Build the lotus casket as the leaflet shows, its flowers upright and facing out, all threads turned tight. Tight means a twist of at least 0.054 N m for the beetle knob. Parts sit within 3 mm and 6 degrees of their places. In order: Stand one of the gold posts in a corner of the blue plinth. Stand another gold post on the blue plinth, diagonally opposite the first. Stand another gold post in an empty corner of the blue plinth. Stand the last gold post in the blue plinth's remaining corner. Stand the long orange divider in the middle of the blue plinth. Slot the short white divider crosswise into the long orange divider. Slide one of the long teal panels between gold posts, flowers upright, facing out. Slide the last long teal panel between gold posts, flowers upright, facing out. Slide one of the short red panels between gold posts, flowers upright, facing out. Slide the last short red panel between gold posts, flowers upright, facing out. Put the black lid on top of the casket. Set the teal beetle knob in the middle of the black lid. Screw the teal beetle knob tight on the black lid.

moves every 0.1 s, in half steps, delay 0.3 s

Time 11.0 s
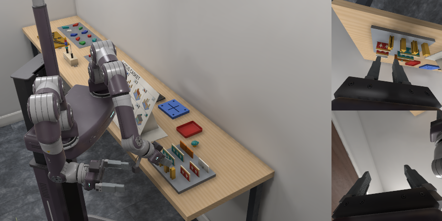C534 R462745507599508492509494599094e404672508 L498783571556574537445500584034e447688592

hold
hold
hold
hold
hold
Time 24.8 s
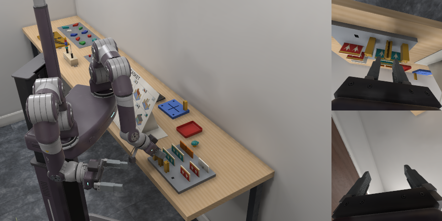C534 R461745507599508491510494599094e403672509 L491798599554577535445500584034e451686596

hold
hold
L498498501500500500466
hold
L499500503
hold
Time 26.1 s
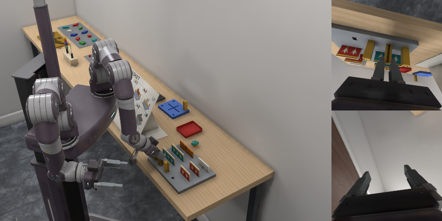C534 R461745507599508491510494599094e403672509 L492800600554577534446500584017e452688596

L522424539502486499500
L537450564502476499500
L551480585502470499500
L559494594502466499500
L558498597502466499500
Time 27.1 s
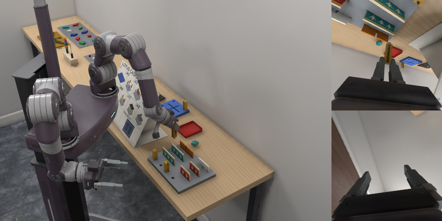C534 R461745507599508491510494599094e403672509 L509779628538577551420500560017e466671616

L524498603500464500500
L512498602502462499500
L500500603502462499500
L488498602502464499500
L478498604502464499500
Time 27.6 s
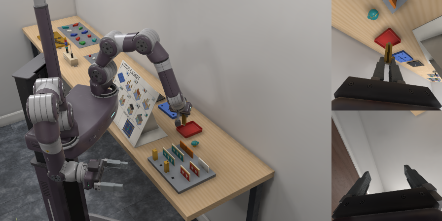C534 R461745507599508491510494599094e403672509 L520779654519578560405500530017e479673631

L467498602502462499500
L457498600500462500500
L447498598500464500500
L440498597503464501500
L437498594503466501500
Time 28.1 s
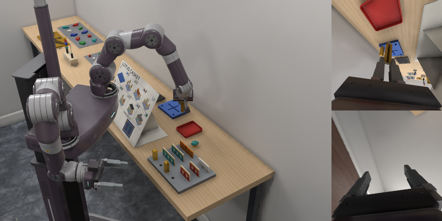C534 R461745507599508491510494599094e403672509 L516779682497577563400500496017e484674647

L438500591501466502500
L436498592500466500500
L439500589502466499500
L448516576503472501500
L458534558501478502500
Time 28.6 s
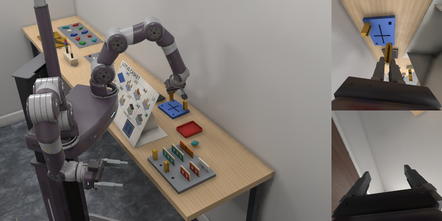C534 R461745507599508491509494599094e403672509 L501779707476577559407499463017e483673665

L475554533502488499500
L492564512502496499500
L499556503
L499542498
L497522499
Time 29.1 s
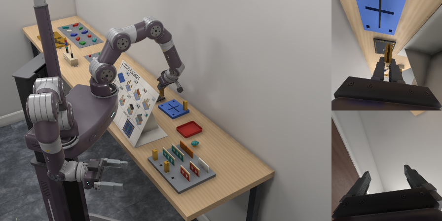C534 R461744508599508491510495599094e403672509 L489786725463577552418499443017e482680680

L497506499
hold
hold
hold
hold
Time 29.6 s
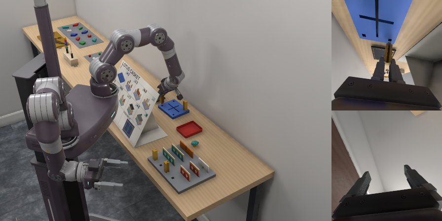C534 R461744508599508491510495599094e403672509 L489796725463577552418499443017e485688682

hold
L499498498
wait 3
L497508499
L497514499
L498514501
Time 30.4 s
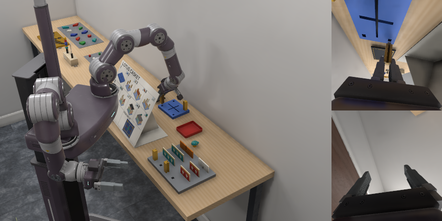C534 R461745508599508491510495599094e403672509 L489796725463577552418499443017e486688681

L498512501
L497514499
L497516499
hold
L498502501
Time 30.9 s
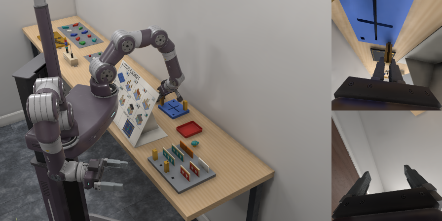C534 R461744508599508491510495599094e403672509 L489799725463577552418499443017e486691682

L498500501
hold
L498500501499500498517
hold
hold
hold
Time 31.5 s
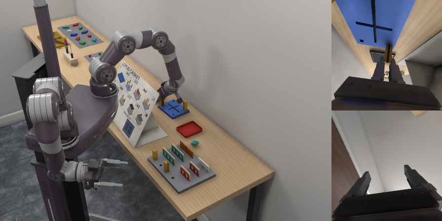C534 R461745507599508491510494599094e403672509 L489801725463577552418499443017e487692682

L500496500
L499484498
L502470495
L506454484500502500500
L513448470500508500500
L526464445501518502500
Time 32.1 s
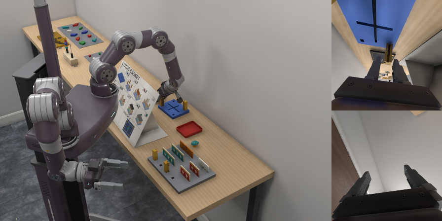C534 R461744508599508491510495599094e403672509 L489800725464577552418500443034e486691682

L538484422501528502500
L543496411500532500500
L546500407500534500500
L545502405500534500500
L545500405498534501500
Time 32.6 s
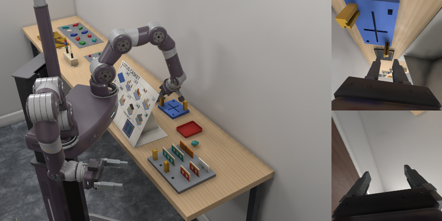C534 R461744508599508491510495599094e403672509 L495790713470577557411500454034e486682671

L542500403498536501500
L538500402499536498500
L530500401499536498500
L523500400500536500500
L514500399500536500500
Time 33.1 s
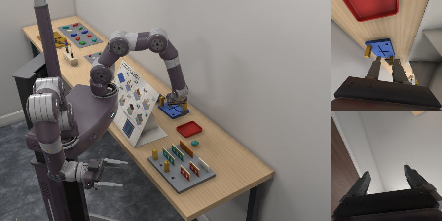C534 R461745507599508491510494599094e403672509 L508790687490576564401499485034e488682650

L505500399497536499500
L497500400497536499500
L490500399500536500500
L483500398500536500500
L475500399498536501500
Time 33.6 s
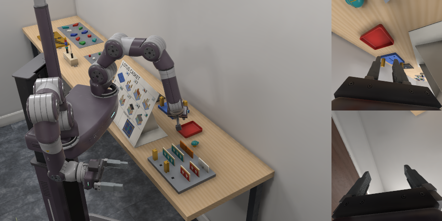C534 R461745507599508491510494599094e403672509 L513790659513576564402500519034e484681629

L469500400498536501500
L463500403500536500500
L461500402500534500500
L461500402498534501500
L463502403498534501500
